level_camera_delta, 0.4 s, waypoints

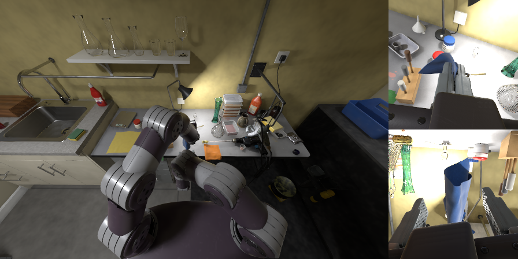R -42 759 463, 4 21 98, -97 24 -1, 82. L -50 571 585, -19 42 89, 98 0 21, 6. Base. Head 0 48. Camera 1688, 1 74 67, 100 -1 0

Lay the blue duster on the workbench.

R504518552492499508500 L500500500500500500497 B500500500
